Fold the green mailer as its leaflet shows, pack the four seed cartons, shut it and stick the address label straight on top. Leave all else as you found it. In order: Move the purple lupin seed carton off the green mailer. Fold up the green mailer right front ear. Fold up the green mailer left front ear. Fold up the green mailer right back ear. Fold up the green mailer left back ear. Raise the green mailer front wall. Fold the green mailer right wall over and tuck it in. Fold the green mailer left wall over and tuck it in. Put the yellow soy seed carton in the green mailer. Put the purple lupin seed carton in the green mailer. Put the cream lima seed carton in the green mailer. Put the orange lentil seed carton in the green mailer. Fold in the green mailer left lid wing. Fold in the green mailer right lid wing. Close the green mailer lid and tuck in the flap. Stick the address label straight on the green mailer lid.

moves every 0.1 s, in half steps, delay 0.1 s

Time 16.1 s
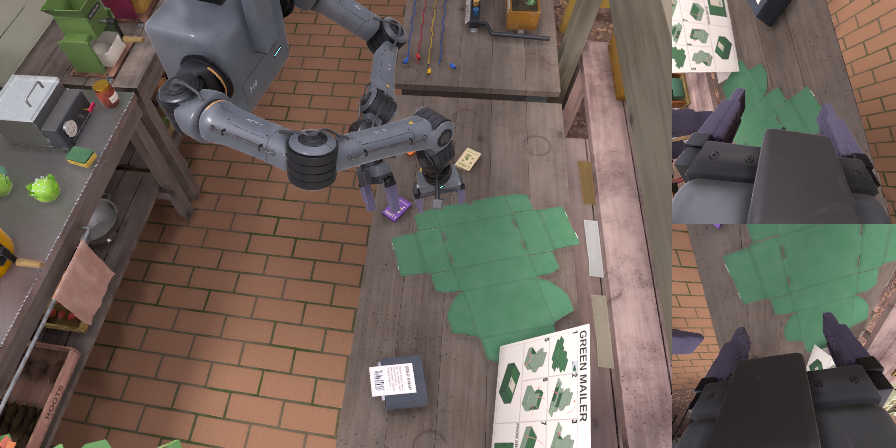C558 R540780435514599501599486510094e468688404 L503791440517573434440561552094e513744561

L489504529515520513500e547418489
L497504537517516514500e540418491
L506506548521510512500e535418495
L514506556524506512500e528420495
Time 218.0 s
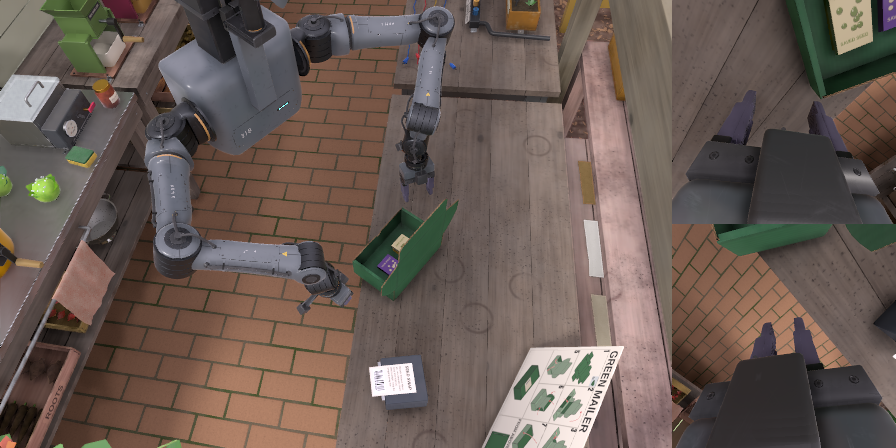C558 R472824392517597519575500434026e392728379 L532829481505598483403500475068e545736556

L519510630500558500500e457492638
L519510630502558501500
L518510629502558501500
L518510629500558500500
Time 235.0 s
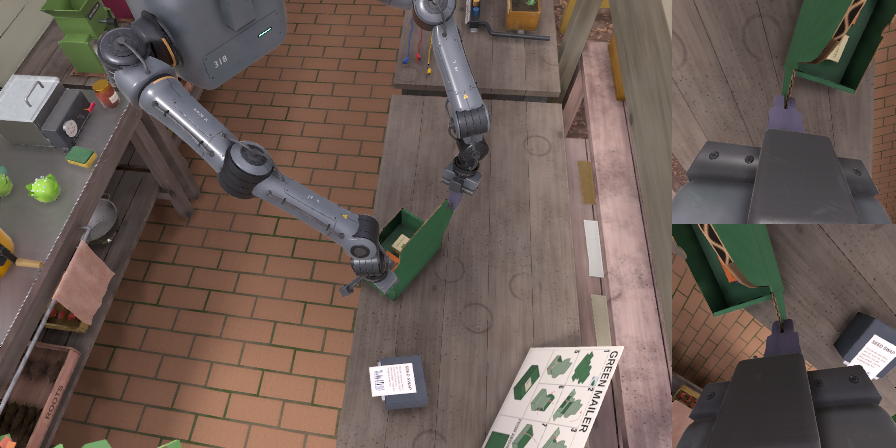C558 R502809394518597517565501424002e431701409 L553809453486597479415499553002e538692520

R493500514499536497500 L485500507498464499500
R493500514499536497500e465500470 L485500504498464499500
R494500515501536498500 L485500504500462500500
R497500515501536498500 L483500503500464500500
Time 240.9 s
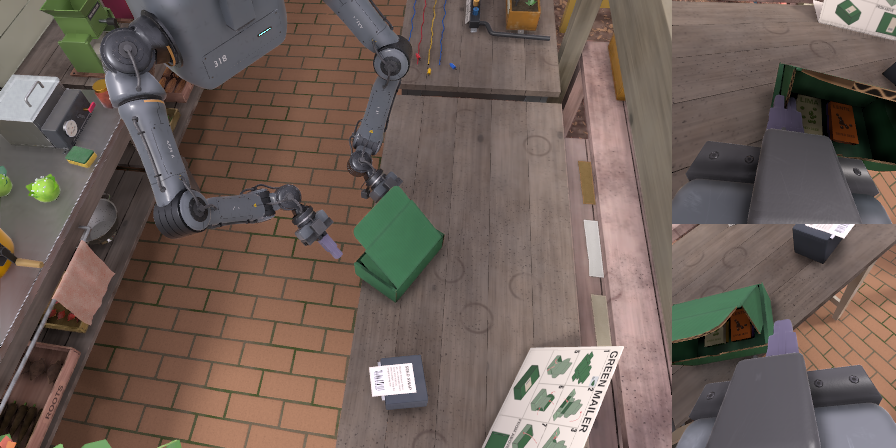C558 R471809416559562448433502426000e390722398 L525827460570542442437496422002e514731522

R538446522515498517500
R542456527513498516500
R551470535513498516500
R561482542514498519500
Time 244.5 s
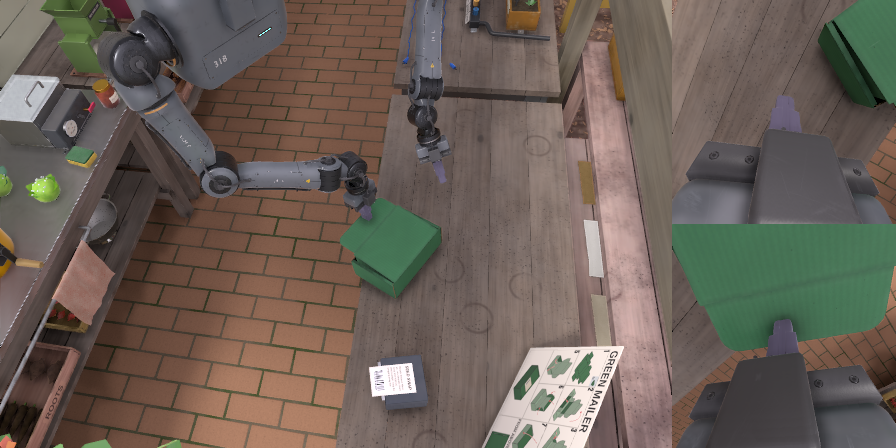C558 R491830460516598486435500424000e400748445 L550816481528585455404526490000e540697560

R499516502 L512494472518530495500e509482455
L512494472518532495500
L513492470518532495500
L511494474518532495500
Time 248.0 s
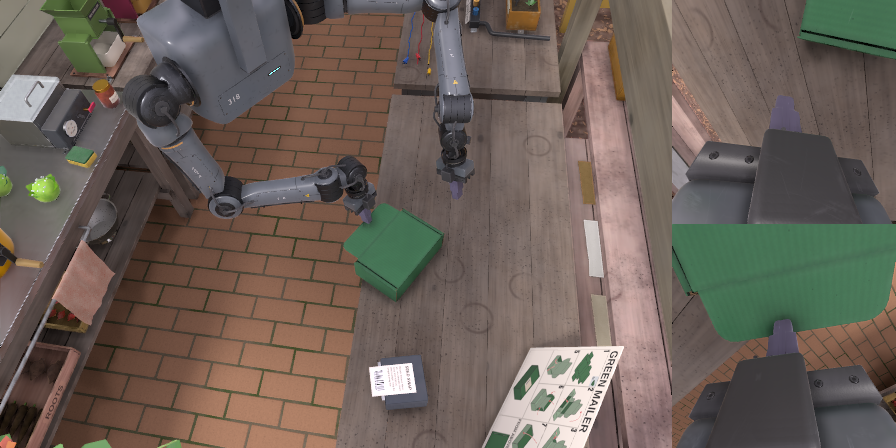C558 R491834460516598487435500424000e395781450 L558811463514596475426526562000e546703542

hold
hold
hold
hold
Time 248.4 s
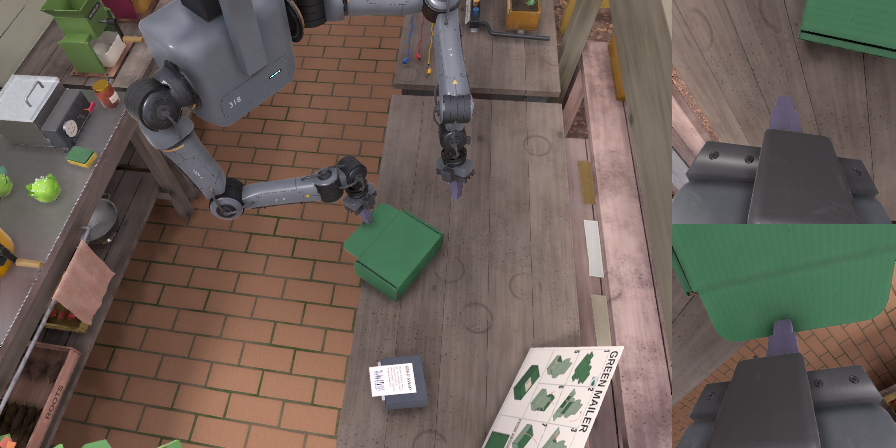C558 R491834460516598486435500424000e395783451 L558811463514596475426526562000e546704543

L502510477
L504520452
L503528429
L499534417
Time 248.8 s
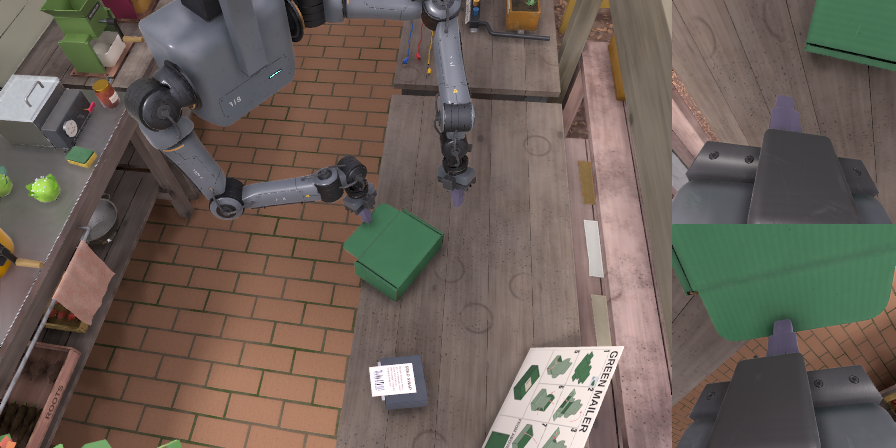C558 R491834460516598486435500424000e395783451 L559814456513596475426526562000e545706537

L482534410
L466534416500500500500
L448536427
L437538437e466528433
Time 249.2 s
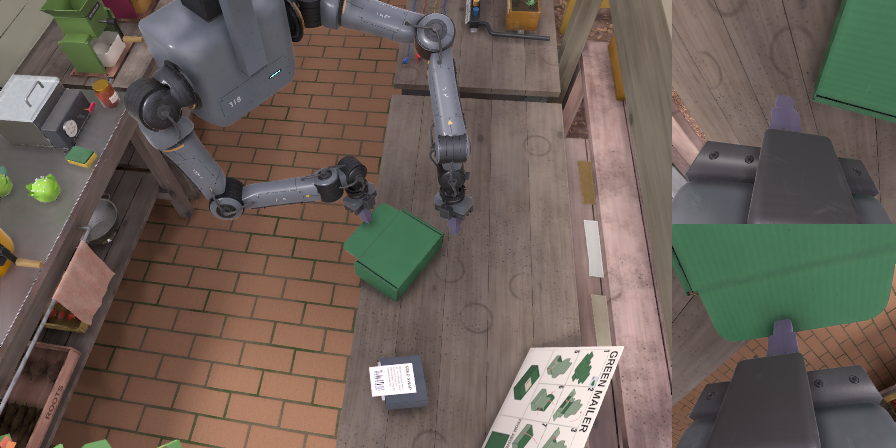C558 R491834460516598486435500424000e395783451 L554822437513596476426526562000e540713518

L441542452
L451548461
L464554475500500500500
L474556482
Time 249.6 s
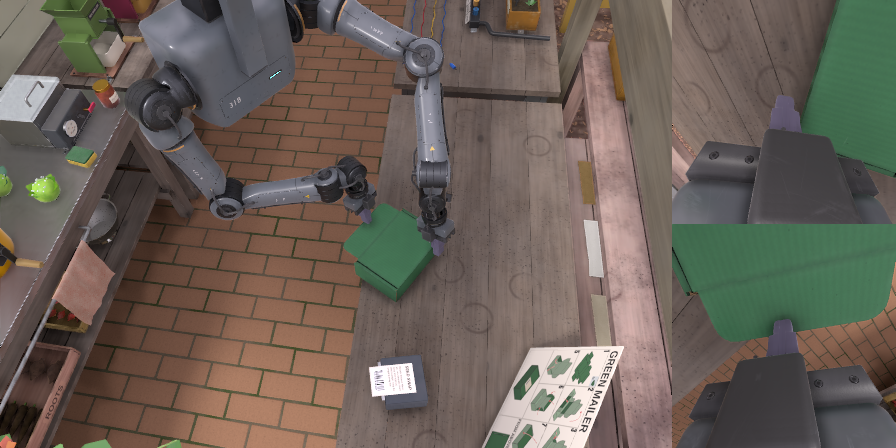C558 R491834460516598486435500424000e395783451 L541832427513596476426526562000e532721505

L488554489
L497552493
L503548495
L505544493
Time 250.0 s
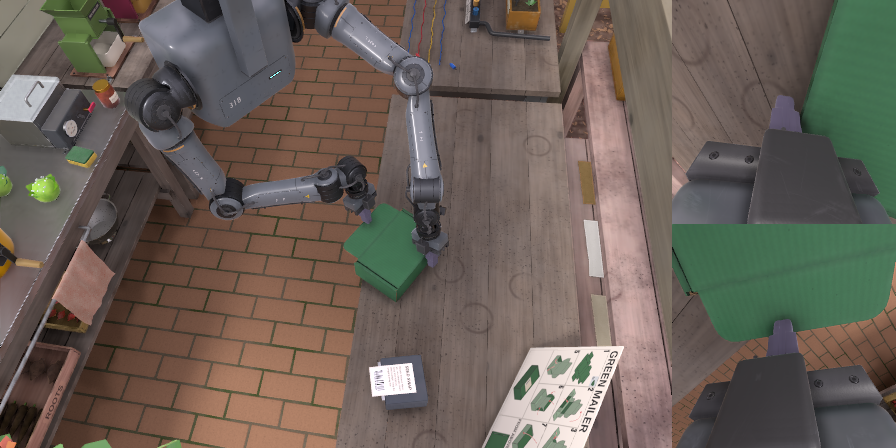C558 R491834460516598486435500424000e395783451 L539844424513596476426526562000e526730500

R500504500 L506534495
R500508500 L504526498
R499518502 L503516499
R498526503 L502510501
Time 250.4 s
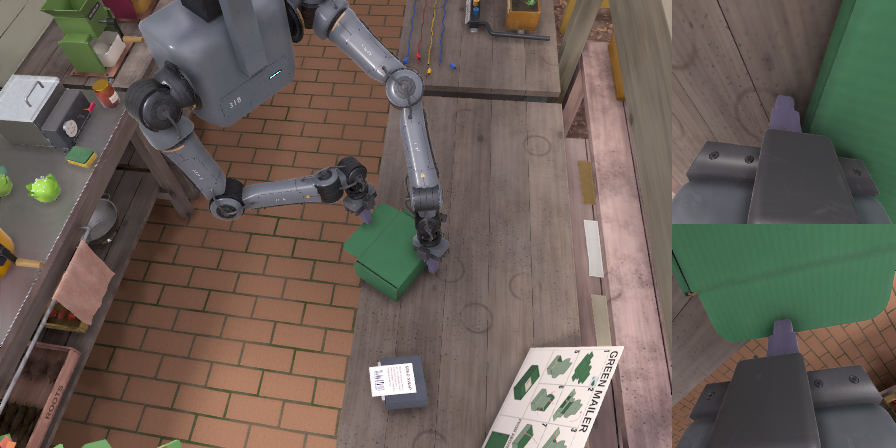C558 R491835460516598486435500424000e395783451 L540851423513596476426526562000e520736497

R497532505
R497538505 L500506500
R494544505
R492542504
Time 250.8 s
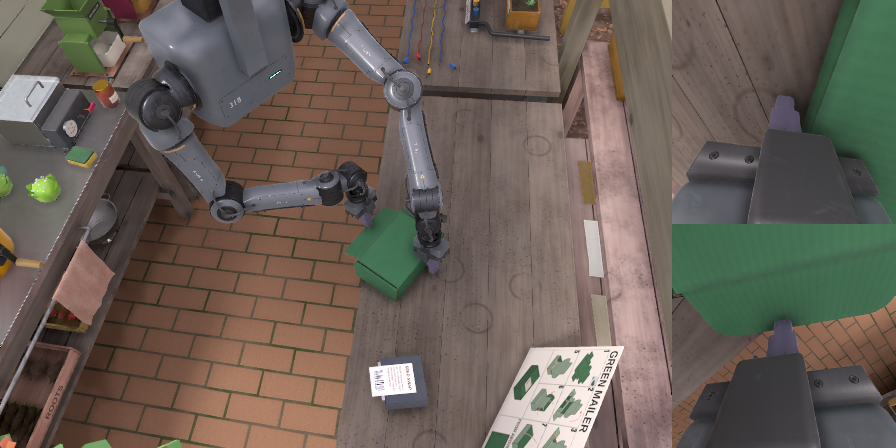C558 R491842461516598486435500424000e395782448 L540851423513596476426525562000e519737496

R494536501
R497530501
R499520497
R507504493 L500502500
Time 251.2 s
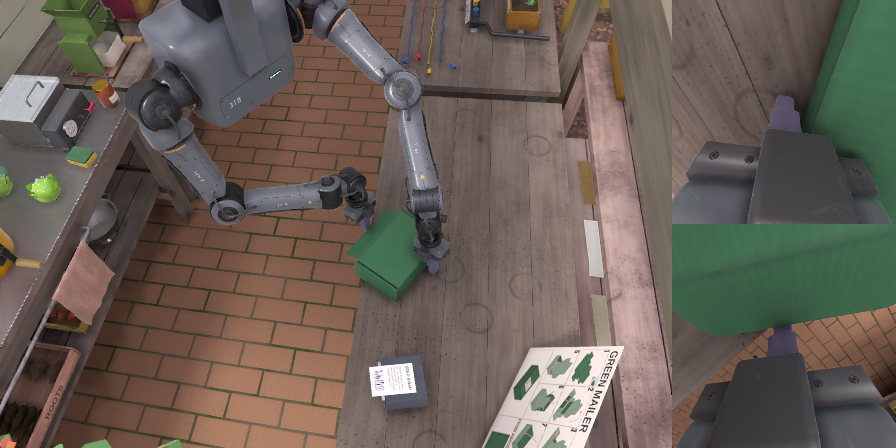C558 R490849461516598486435500424000e396782447 L540851423513596477426525562000e519737496

R512492489 L499500502
R517482485500498500500 L496496502
R521474483 L495494504
R521470483 L492492504
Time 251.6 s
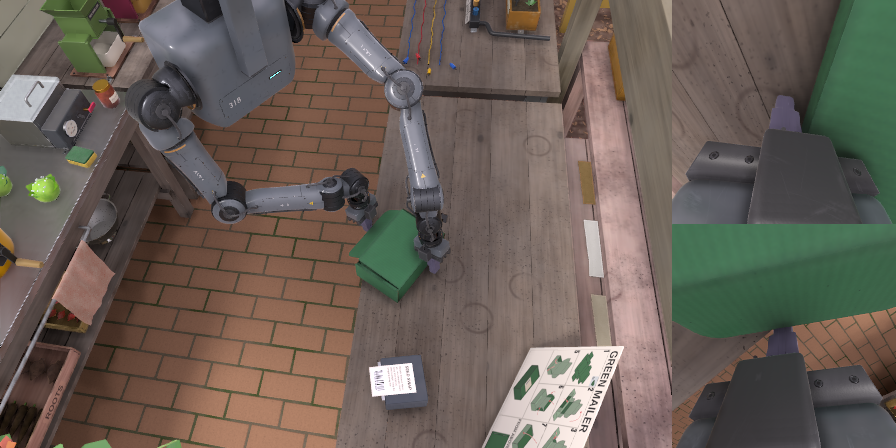C558 R492847459515598487436499423000e397782447 L541850423513596476426525562000e520736496

R519470486 L491492506
R518470488 L491490506e514484507
R518470488 L492488504
R519470486 L493488503
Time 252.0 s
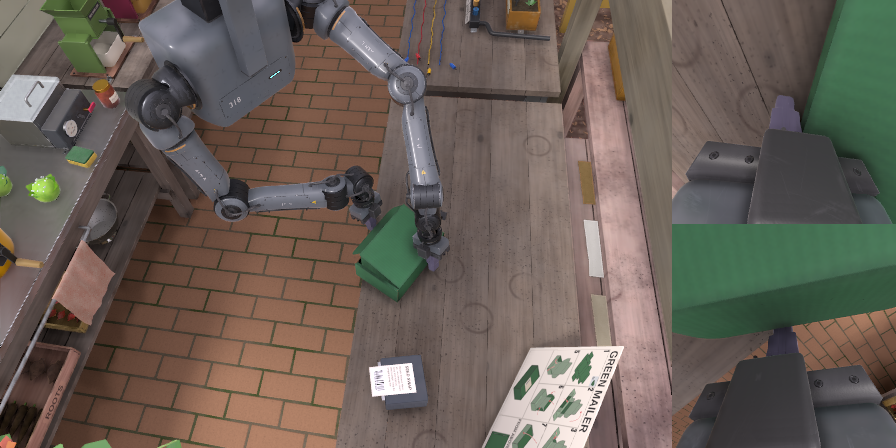C558 R495841457515598487436499423000e399781448 L540848424513596476426525562000e522734497

R517470485 L495488504
R517472485 L495488504
R519476484 L495488504
R521480483 L495488504
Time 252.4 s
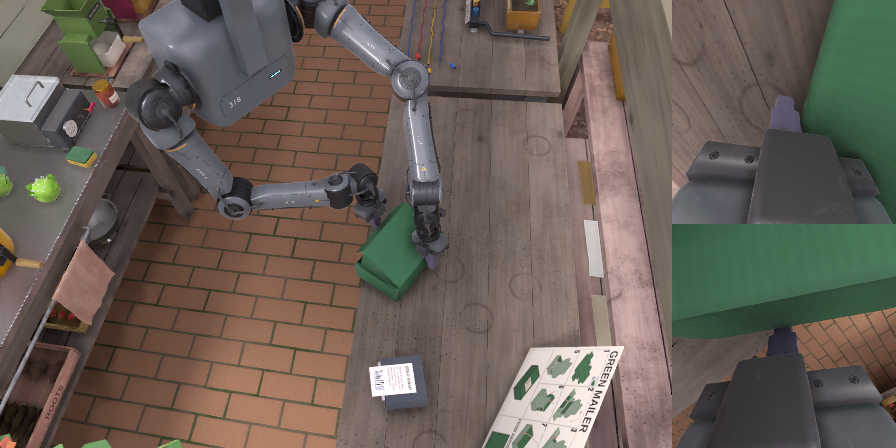C558 R498835454515598487436500423000e402780449 L539845424513596476426525562000e524731499

R523484482 L496490502
R523490482 L496494502
R519494486 L496498502
R514498490 L496500502
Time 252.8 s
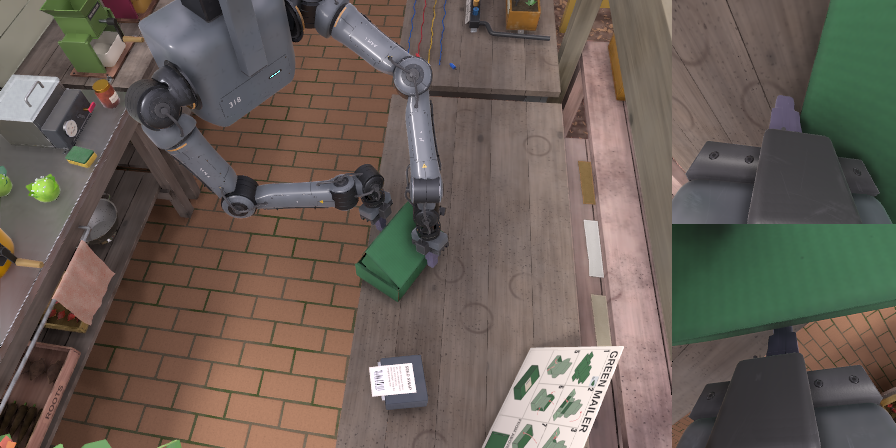C558 R503833451515598487436499423000e405779449 L539843424513596476426525562000e525729500

hold
hold
hold
R502496497 L499504502
R502496497500498500500 L502508501
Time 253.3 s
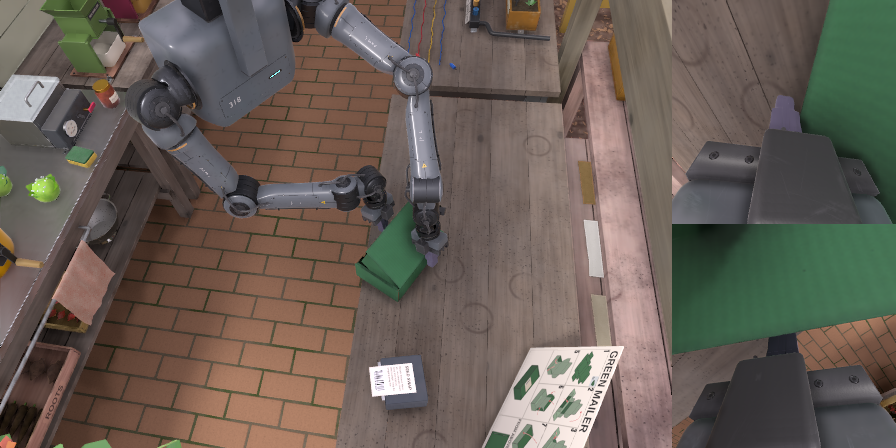C558 R504833450515598487436499423000e407778449 L539843424513596476426525562000e526729500

L503514502
R501496496499498497500 L505520503
R500496493499496497500 L505524503
R498496492 L502528504
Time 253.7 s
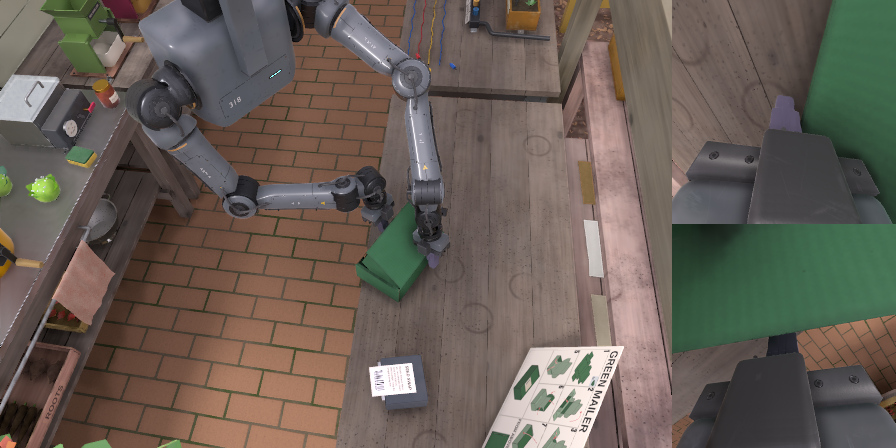C558 R504833449516598487438500422000e407778448 L540844424512597477426524562000e524730499

R496496492500500500500 L501528503
R496496492 L501528503
R494496491 L500528500
R494496491 L501524498
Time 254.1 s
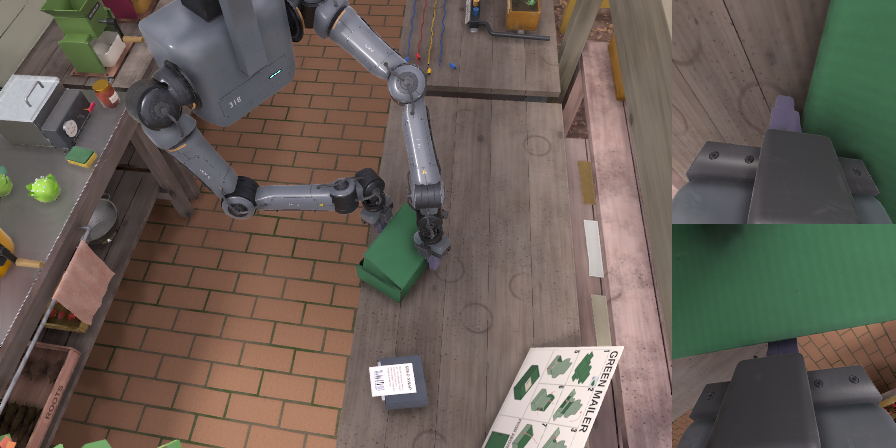C558 R503833448516598487438500421000e406778448 L541848424512597478425524562000e522733497

R493496495 L500518500
R493496500 L499516502
R491498506 L499516502
R489496509 L499518502
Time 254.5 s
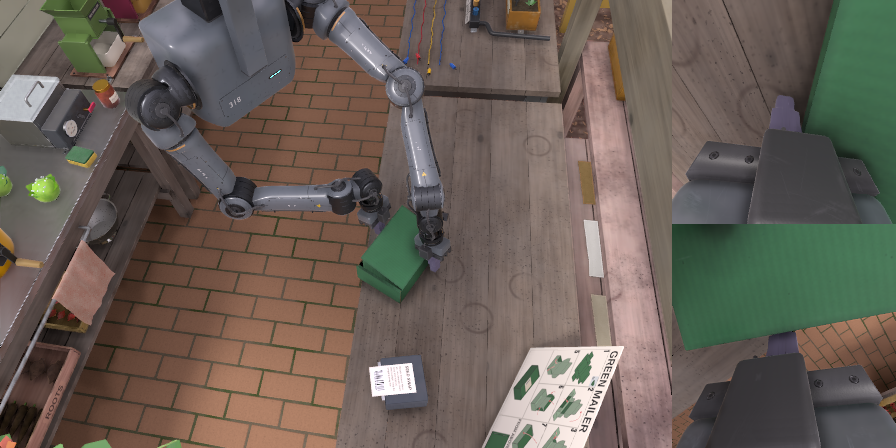C558 R501833447516598487438500421000e404779448 L541849424512597477425524562000e520735497

R485490514499500497500 L499516502
R484480520499500494500 L498514503
R484466523495500489500
R492452521493502483500
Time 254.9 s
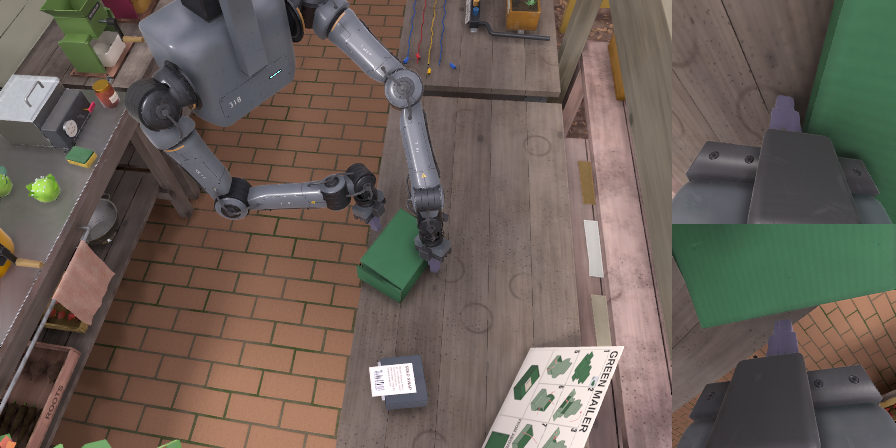C558 R497829451519597486438501421000e400781450 L541850423512596477425524562000e520736496

R505448511493502478500
R517454500493500478500
R532470486494500484500
R542490475497500491500
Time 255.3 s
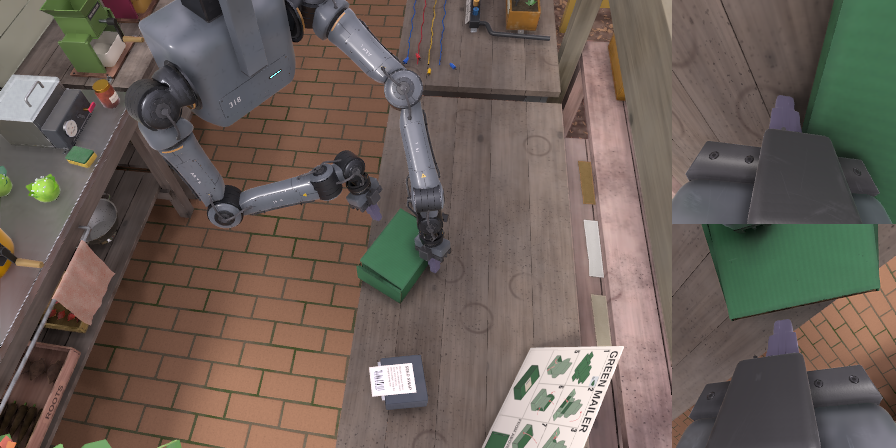C558 R501818451534592480438506422000e396780441 L541850423512596477425524562000e519736496

R542512475
R535528481 L498506503
R526538491
R516542499
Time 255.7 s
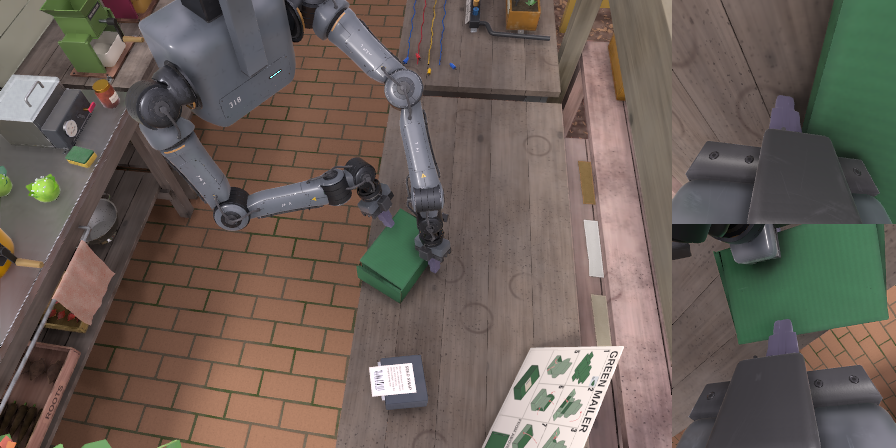C558 R509822447536591480438507422000e401778439 L541850423513596477425525562000e520736496

R505538503
R501534503
R499528502e505494489
R500524500e507496490
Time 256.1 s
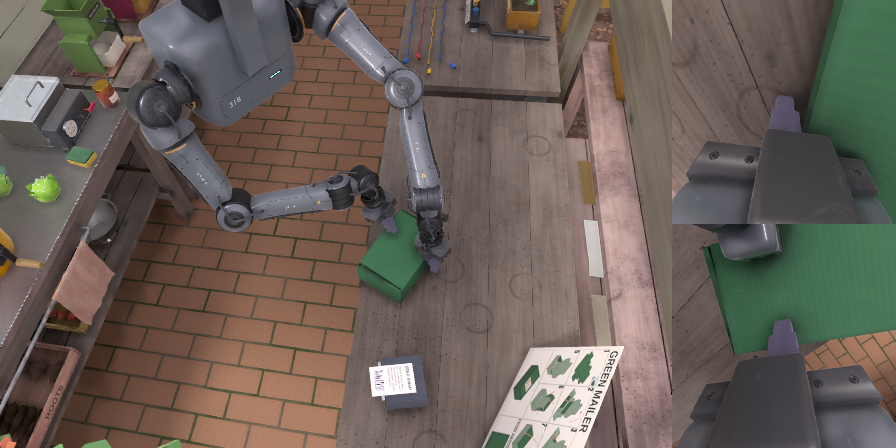C558 R510830447536591480438507422000e403777437 L541851423513596476426525562000e520736496

R500518500
R499514502
hold
hold
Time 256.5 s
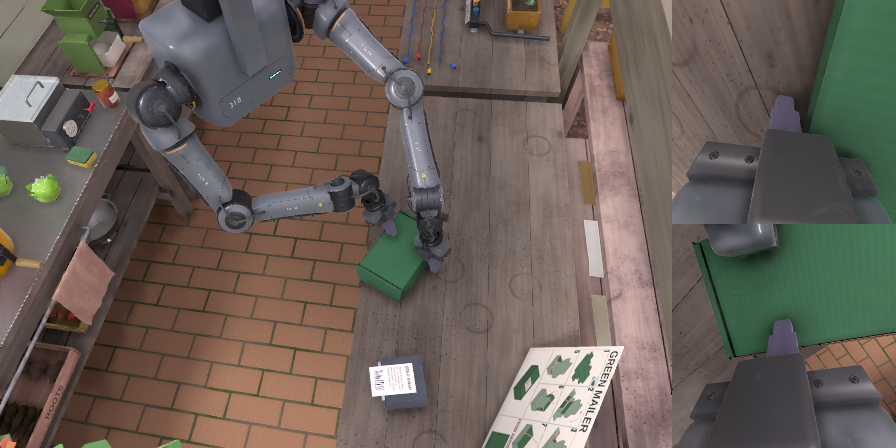C558 R510834447536591480438507422000e404776436 L541851424513596476426525562000e520736497

hold
R493478493500500500526 L504492498
R483454479 L509478494
R468444456 L512448489
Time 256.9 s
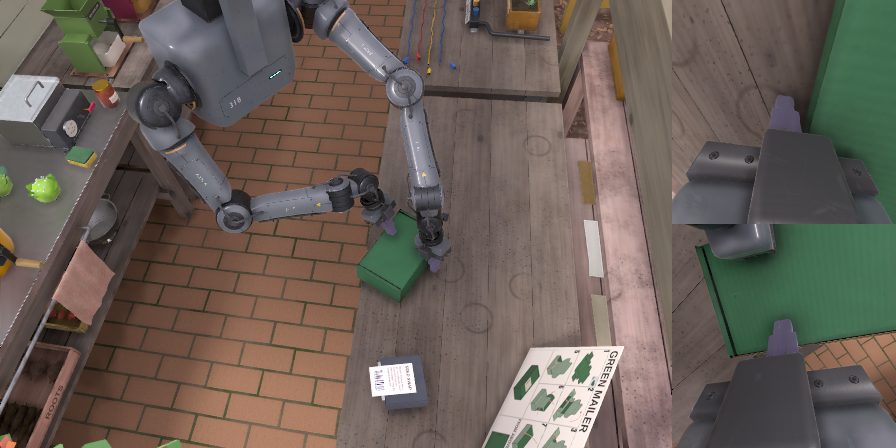C558 R509830446536591480438507421000e403776436 L542850424513596476426525562000e520736497

R455444435497498501500 L511420491e536440511
R451454417491494499500 L509396494e543422518
R452468408485486497500 L503380499e544418524
R462474411476476493500 L501372498e538416526
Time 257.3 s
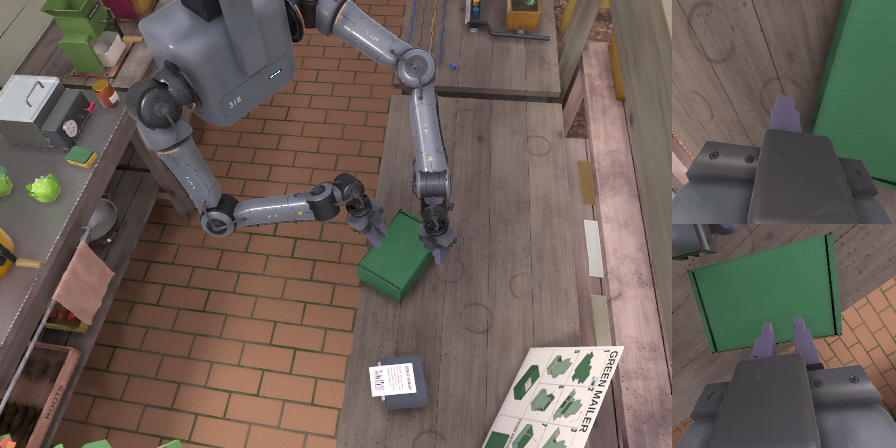C558 R499819431538590477441504419026e393779435 L544831422513596475426526562000e528724500

R476474415466468489500 L499368497
R483474415462464488500 L499368497
R484478418459462489500 L499370502
R484478421459460489500 L499380516497500505500e522430542
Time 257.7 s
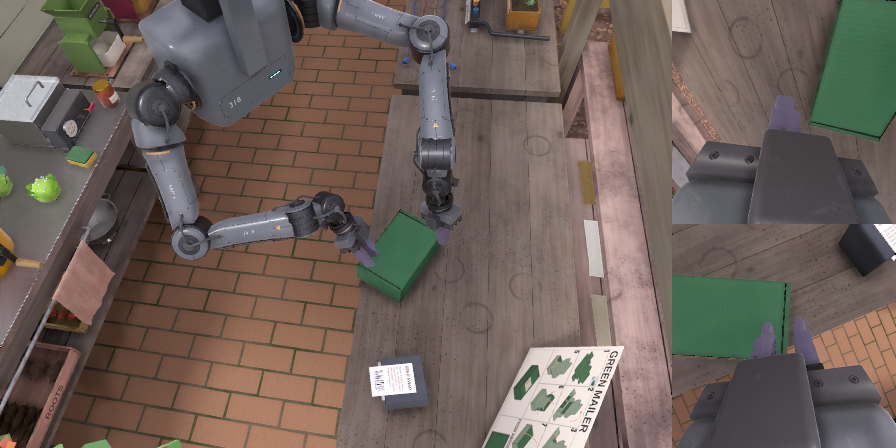C558 R494813412551579466463485408026e381771413 L543801422513596475426526562000e535706506

R484478421460460487500 L496390534490502510500
R484476421460460487500 L493408563480502518500
R483478420460462487500 L489428582472502522500
R486478422460462487500 L490448578474502521500
